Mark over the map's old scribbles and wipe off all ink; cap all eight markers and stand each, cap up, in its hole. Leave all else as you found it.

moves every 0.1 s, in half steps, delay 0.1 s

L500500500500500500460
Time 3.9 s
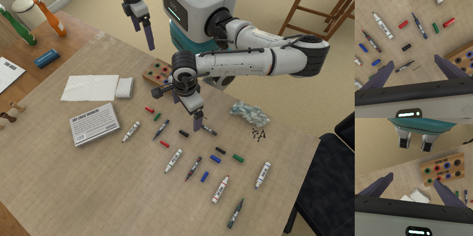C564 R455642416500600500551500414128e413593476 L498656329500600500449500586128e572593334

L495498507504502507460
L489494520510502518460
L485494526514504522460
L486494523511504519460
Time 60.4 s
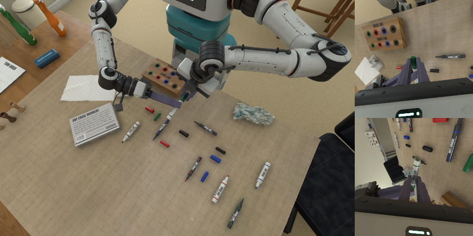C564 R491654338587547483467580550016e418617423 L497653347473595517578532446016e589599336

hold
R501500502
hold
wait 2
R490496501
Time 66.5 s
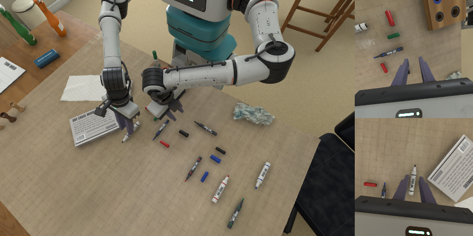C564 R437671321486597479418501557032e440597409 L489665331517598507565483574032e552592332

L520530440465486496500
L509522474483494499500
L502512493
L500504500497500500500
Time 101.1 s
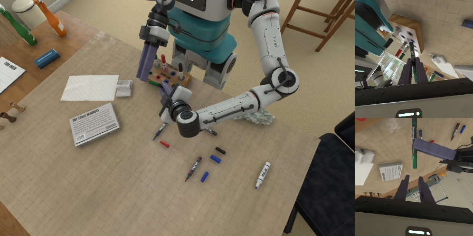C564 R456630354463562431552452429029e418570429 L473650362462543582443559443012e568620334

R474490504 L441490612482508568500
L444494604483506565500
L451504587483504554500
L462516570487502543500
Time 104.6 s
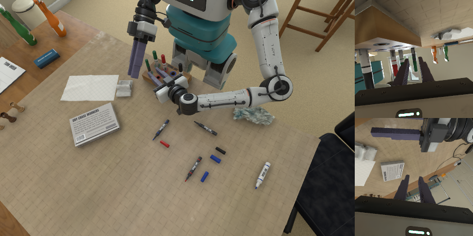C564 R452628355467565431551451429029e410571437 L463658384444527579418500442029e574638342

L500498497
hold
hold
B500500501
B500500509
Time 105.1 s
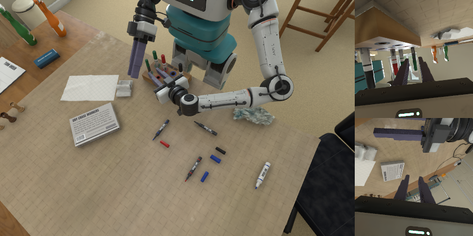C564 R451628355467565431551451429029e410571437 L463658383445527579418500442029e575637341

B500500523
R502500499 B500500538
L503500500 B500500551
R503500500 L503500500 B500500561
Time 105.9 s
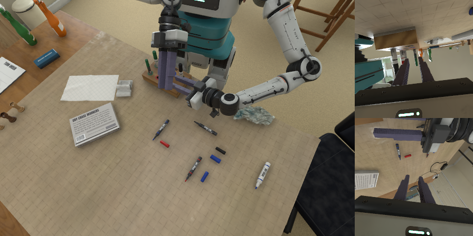C564 R483628339488565425569451447029e418571409 L486658370424527560438500421029e603637360

B500500548
B500500534
B500500518
R497500500 L496500501
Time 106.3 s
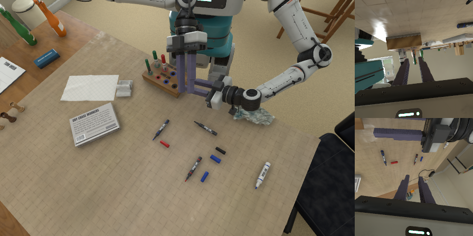C564 R499628335498565424575451456029e427571394 L498658366417527549449500414029e616637373

hold
R497500500
hold
hold
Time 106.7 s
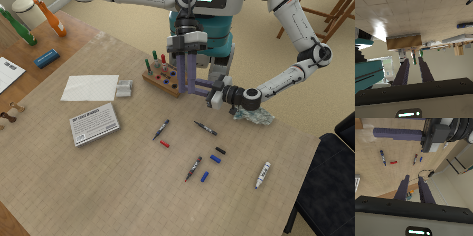C564 R499628335498565424575451456029e427571394 L498658366417527549449500414029e617637374

hold
R504512499507490508500 L508504482495500491500
R509526495512478516500 L518510460487500479500
R518546490519460528500 L532516430476502466500
R524564488527444537500 L542522405468502454500
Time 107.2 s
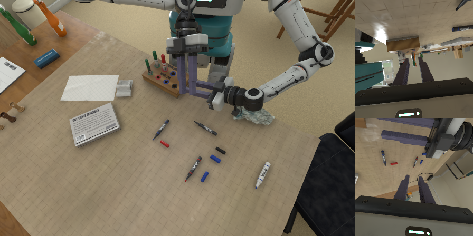C564 R500631335500568426581457461029e426571393 L500659362419535548449500414029e616634372

R526570488530434538500 L551522387466502445500
R526570488529428536500e508520488 L555522383463502442500
R526566491525428532500e514524485 L558522381462502441500
R525564492522430526500e514534483 L560520379462502441500
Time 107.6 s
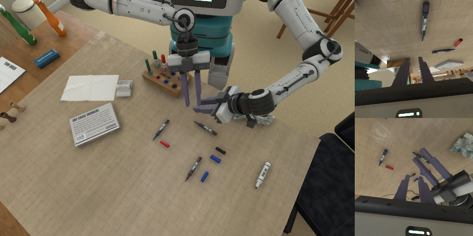C564 R505646332509583445599488499029e428576391 L510664339441573535447498415029e609620361

R523564490521428521500e517542480 L560518379462504441500
R523560490517430517500 L558516384463504442500
R518546493512444511500 L551518397468502448500
R512528495508464506500 L541520419475502458500
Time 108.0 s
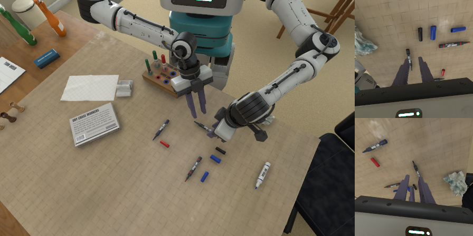C564 R511660330518593467587500549029e433585386 L523667313480597512444499417029e593607353

R506512498504482505500 L525522452483502475500
R503504500 L510520481491502489500
L503514495
R500500500499500498500
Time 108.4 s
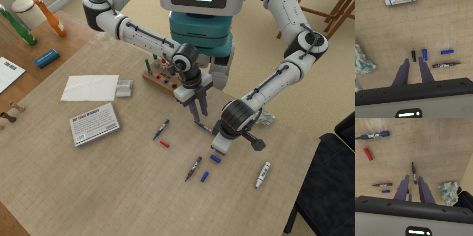C564 R512664329520595474577501563029e435589385 L529671301500600499443500418029e584605352

hold
hold
hold
hold
L498520501
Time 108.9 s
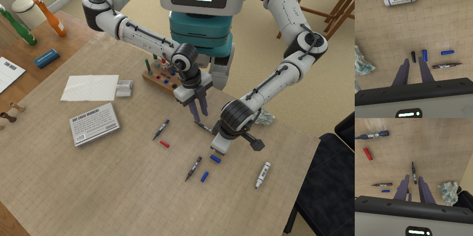C564 R512664329520594474577501563029e435589385 L529672301500600499443499418029e585605352

L498540501e497514500
L498544501e497512500
L498534501
L500520500
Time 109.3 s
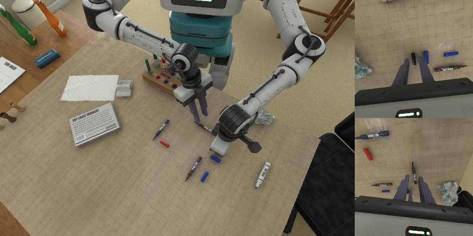C564 R512664329520594474577501563029e435589385 L529679301501600499443500418029e584607352

hold
hold
L500500500500500500471
hold
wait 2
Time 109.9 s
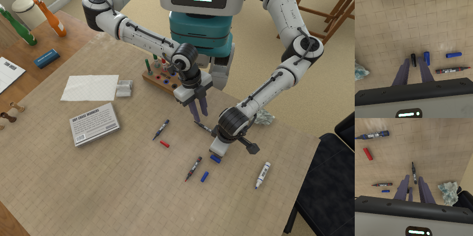C564 R512663329520594474577501563029e435589385 L529681301500600499443499418029e584609352

hold
hold
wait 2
R503508497503492503500 L500488500
R506516492504484505500 L498472501501498502500
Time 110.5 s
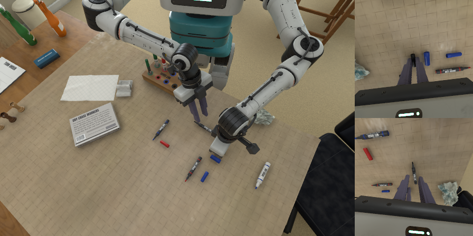C564 R512664329520594474577501563029e435589385 L529681301500600499443499418012e584609352

R512526487505474503500 L495456507508492506500
R515532484507468505500 L492446515515484511500
R512528487504472505500 L487442527527472519500
R511518491503480503500 L483446536536464527500
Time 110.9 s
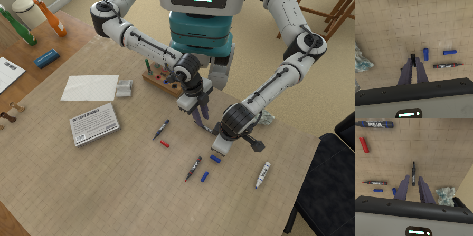C564 R514669327521596482565500576029e440594383 L528672303496600504448502415012e585606352

L483458533534466524500
R502502499 L487472522527476516500
L492484512515488508500
hold
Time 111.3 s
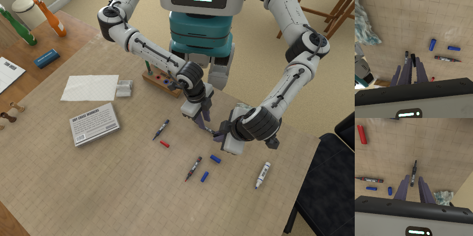C564 R516671325521597485558500582029e443597382 L525663309476594525468516407012e586606352

hold
hold
R502522499e504504499
R503542497
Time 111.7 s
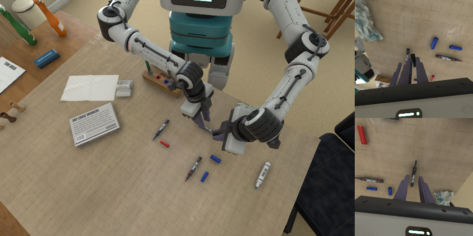C564 R516672325521596485558500582029e443597382 L524662310475593526469518407012e586606352

R502544499
R500534497
R500520500
hold
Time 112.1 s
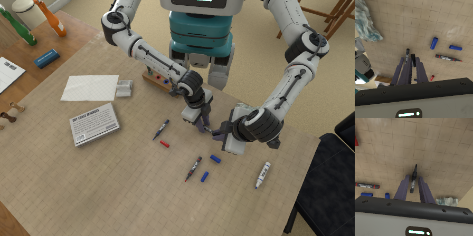C564 R516680325521597485558500582029e444601381 L524662310475593526469518407012e586606352

hold
R500504500500500500471
hold
hold
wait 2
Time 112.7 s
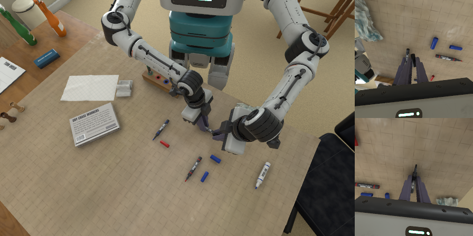C564 R516680325521596484558500582013e444601381 L524662310475593526469518407012e586606352

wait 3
R500494500
R498482501500498500500
R498464504497494505500
R499452511494486511500 L497498503501500502500
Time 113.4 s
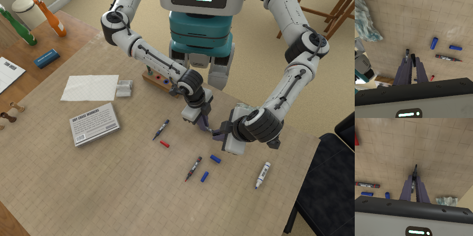C564 R516678325522596485557500582012e444600381 L524662309475593526469518407012e586606352

R500454524486470523500e510450502 L485492516508498503500
R496464535479456534500e518442503 L466484534517496507500
R496470541480450541500e528442505 L437472562529496512500
R496472541483448544500e536446505 L413458583541494517500
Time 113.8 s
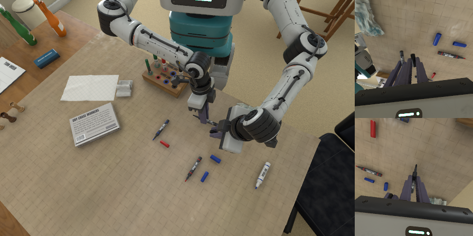C564 R516669330510597477537518591012e445590382 L520660313472591531470523407012e584606352

R494472542484446548500e548448506 L404452594550494518500
R494472545488446550500e553450509 L405450595553494518500
R490472538491456545500 L422458584546496516500
R485472526496468535500 L446470566535496512500
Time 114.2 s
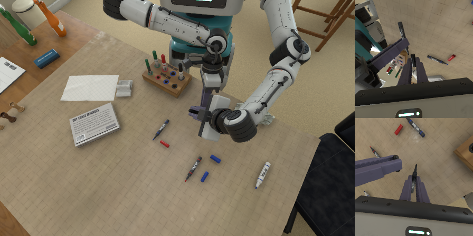C564 R515663339487593465489534593012e455578384 L501650333460571558469550419012e574610352

R485480513499482520500 L473488539521498509500
R488488505499492508500 L494500518510498505500
R493494501 L502502506
hold
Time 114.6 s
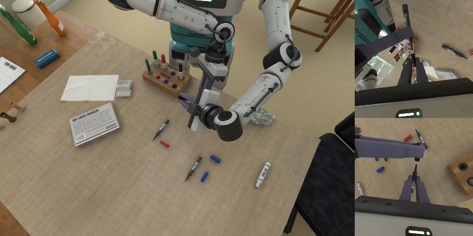C564 R512658343477588459468532589012e458573385 L493647343455557569467561428012e573615353

R500500500
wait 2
R498500501 L502500499
R498498501 L504502499
R494496500 L507504499
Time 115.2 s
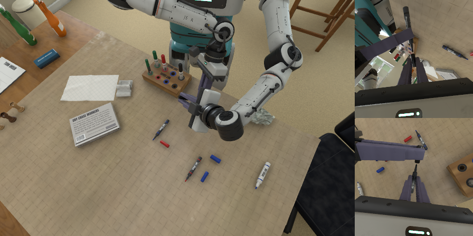C564 R511658343477588459468532589012e458573385 L494647343454556569467561428012e574616353

R492494499 L508506501
R489492499 L511508501
R486490499 L514510501e516498500
R486492499502502499500 L514508501
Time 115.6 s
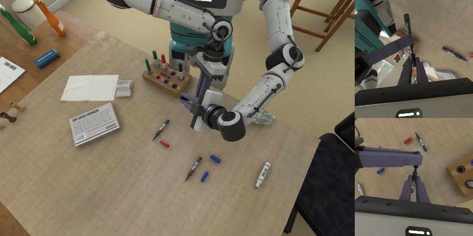C564 R510657343477588459468533589012e456572386 L496648343454556569467561428012e576617353

R489492499 L511506501
R489494499 L510506502
L511508501
R492498497 L507506499500502497500
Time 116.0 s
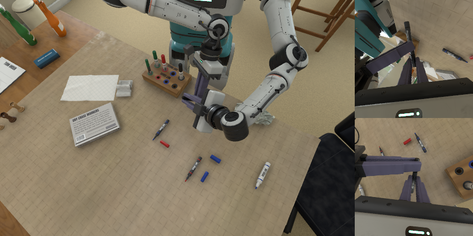C564 R508655343479589460468532589012e453571386 L497649343453556569467561428012e579617353

R495500497 L503504497
R496500498
hold
R497500500498500501500
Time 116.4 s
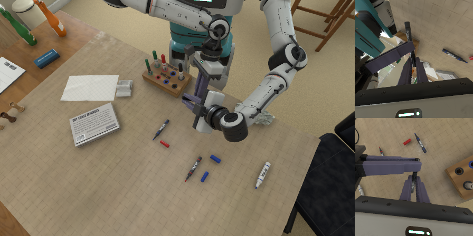C564 R508656343478589460468532589012e454572386 L497649343454556569467562428012e578617353

hold
R500500500500500500500
hold
L502500499
hold
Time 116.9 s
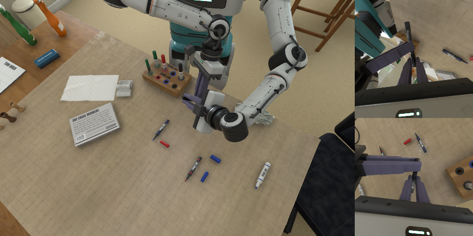C564 R509656343478589460468532589012e454572386 L497649343454556569467562428012e578617353

R500500500
hold
hold
hold
R500500500500500500517
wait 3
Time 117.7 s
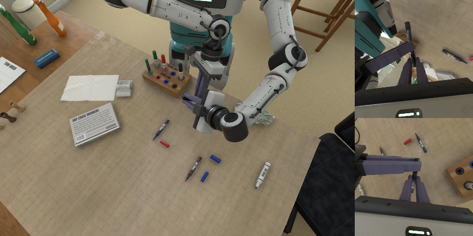C564 R509656343478589460468532589012e454572386 L497649343455556569467562428012e578616353

hold
hold
R500490506
R499474511500502500500
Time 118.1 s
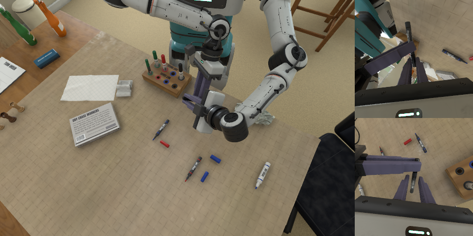C564 R509656343478589460468532589029e454572386 L497649343455556569467561428012e578616353

R499446520500504500500 L495504504500500506500
R495418528499504498500 L489504509501500513500
R489398533499508498500e482444531 L481496530499502530500
R485384537499510498500e482440537 L472482550498500549500
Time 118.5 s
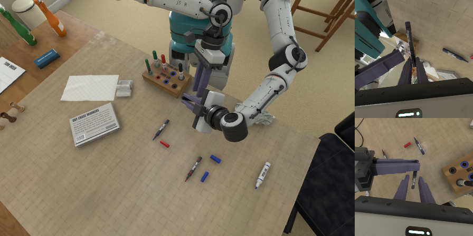C564 R508644347478589460470533589029e452566389 L496650344452554569464560428012e579618353

R483378538499510498500e480442541 L468468570494498563500
R480382535499510498500e482448540 L466456580492494573500
R477410522498506501500e484464530 L466454583490490574500
R474450504e483482517 L469458577488488571500
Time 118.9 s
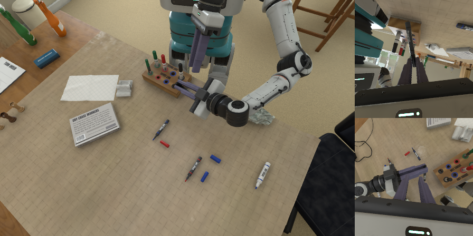C564 R504619355476588460477535591029e447553397 L489643358432532566444535425012e593633360

R468508475501494504500e477508498 L476476561489488557500
R460556450502486509500e471532482 L484496543493490541500
R456586437501482510500e471546475 L490514522496494522500
R457596432501482510500e472550474 L497520508
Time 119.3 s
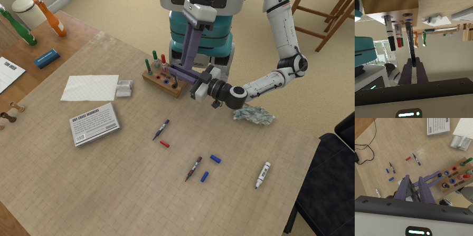C564 R497618351475588459471534590029e442554398 L484638372419504558442503418012e601648373

R457596432501480510500e475552474 L500512503
R461590436499482508500e478550477 L498506501500502500500
R469570452500486506500e484538485
R480546467498490504500
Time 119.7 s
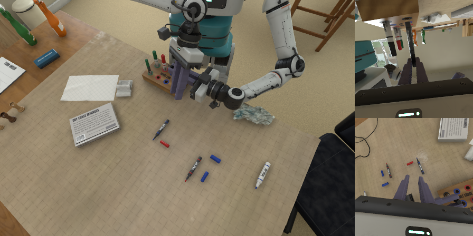C564 R488639336475586456457530585029e436566392 L484641373418502557443500418012e601651375

R491520484
R498504494
R500500500500500500500
hold
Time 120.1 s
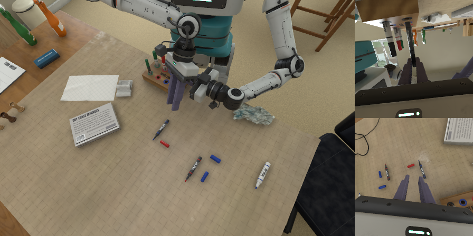C564 R485645332475586455453530583029e435569391 L483641373418502558442500418012e601651375

L502500499
L502502499
L502506499
L502512499
L500520500
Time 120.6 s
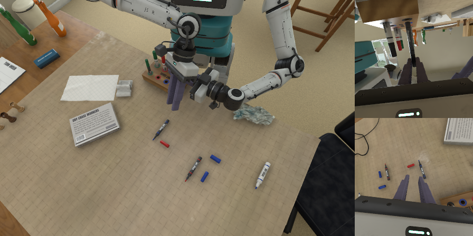C564 R485645332475586455453530583029e435569391 L484641373418502558442500418012e601651375

L500528500
L500536500
L500534500
L500530500
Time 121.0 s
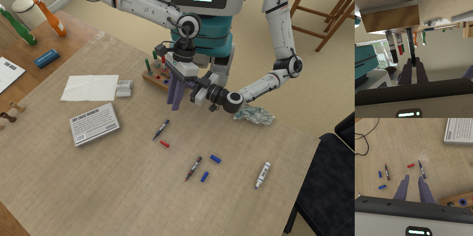C564 R485645332475586455453530583029e435569391 L484647373418501558442501418012e600653377

L500518500
hold
hold
L500500500
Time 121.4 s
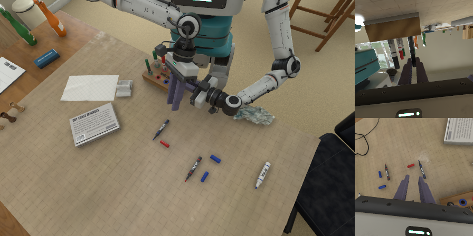C564 R485645332475586455453530583029e435569391 L484651373418501558442500418012e600654378

L500500500500500500517
hold
hold
hold
hold
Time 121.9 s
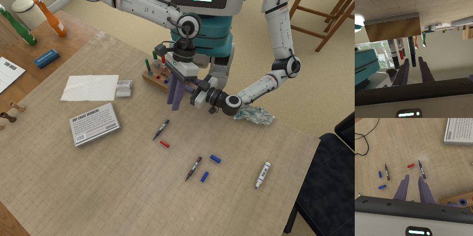C564 R485645332475586455453530583029e435569391 L484651373418502558442500418029e600654378

hold
R511508488499506490500 L505490496
R525516473497514476500 L511480491
R544528454496524459500 L523470480494498500500
R560534438495532446500 L536466466483498499500
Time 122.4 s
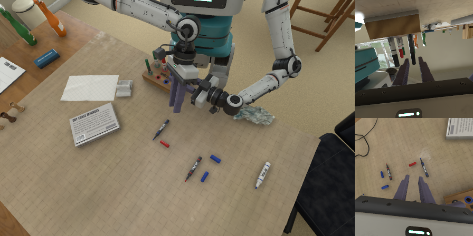C564 R488646329480587455460534585029e435572390 L485649372418502558442501418029e601654377

R569540430499538438500 L554484440465498496500
R573540426502540435500e504568480 L567506418445498495500
R573540426507540435500e517568480 L575524403430500492500
R573538426512540434500 L581532395423504490500
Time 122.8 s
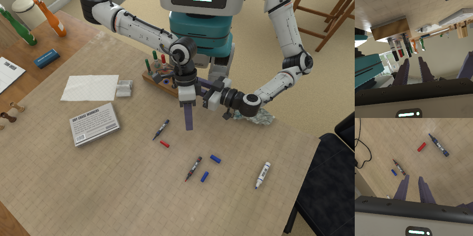C564 R502655315507590457502543590029e435585385 L496646360417518553444481420029e607645373

R575538427517540435500 L583534391422510486500
R570538428520536438500 L584532390422514483500
R563538438519530446500 L587532390425518480500e509446477
R547538451517524459500 L587532390427524476500e504446478
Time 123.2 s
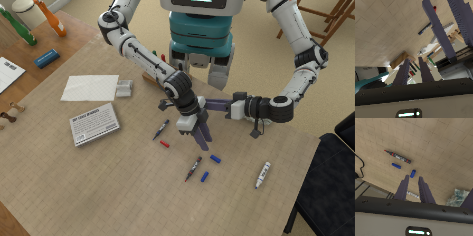C564 R518663299538585462545519587029e444603381 L514653336424553537436445447029e611634368

R529530469510516475500 L587532390428528472500
R512522487504508489500 L589530389431532470500
R505510496 L589528389436536466500
L589528389439538463500
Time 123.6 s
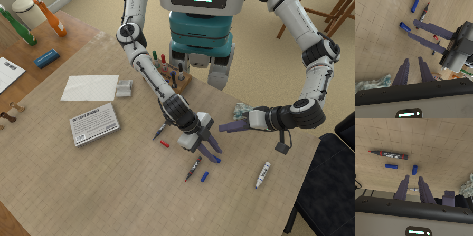C564 R524670292550579465558500582029e453612381 L534660311442580515419442495029e611624363

L592528389443542459500
L590526390448542455500
L579528402455538457500
L564530418466532464500
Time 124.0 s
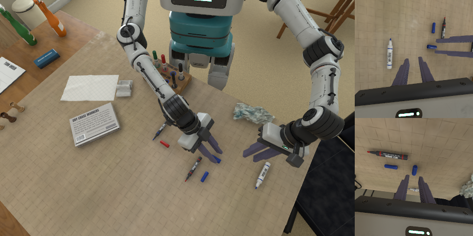C564 R524670292550579464558500582029e453612381 L554665287469595492412474540029e606617359

L539528448478520477500
L516524476488510489500
L505514493
L499506498499500498500
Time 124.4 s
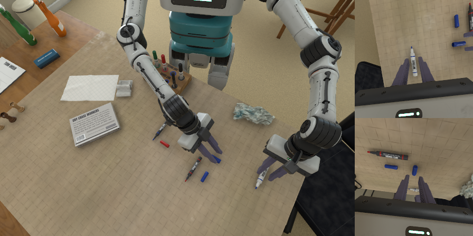C564 R524670292550579464558500582029e453612381 L564671275483596479418498557029e604616358

hold
hold
hold
L500500500
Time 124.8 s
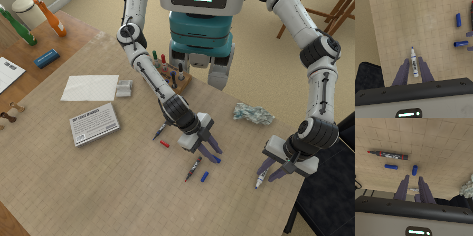C564 R524670292550579464558500582029e453612381 L563671275484596478418499557029e603616358

R502512499 L500512500
R503532497 L499532498
R503542497 L497542497e497512503
R503538497 L500538497e498508501
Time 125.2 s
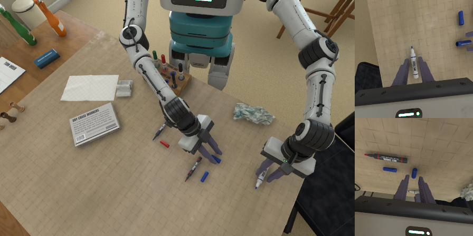C564 R525675291550579464558500582029e455614381 L563676275484596479418499557029e603618358

R502526499 L500526500
R500510500
hold
hold
R500506500500500500471 L500502497500500500470
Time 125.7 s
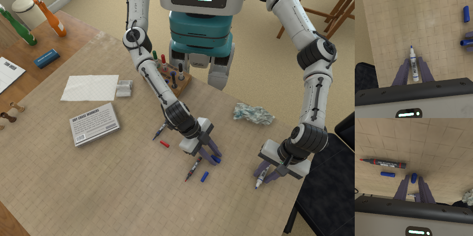C564 R525679291550578464558500582029e457617382 L563680275484596478418499557029e603619358

hold
hold
hold
L498502501
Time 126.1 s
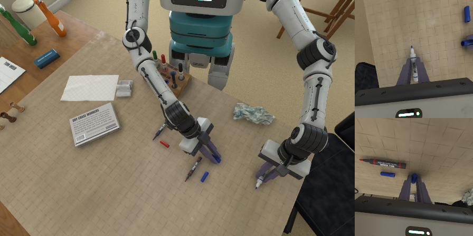C564 R525679291551578464558500582016e457617382 L563680274484596478418500557016e603619358

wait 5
L500504497
hold
hold
R500492500 L502492499
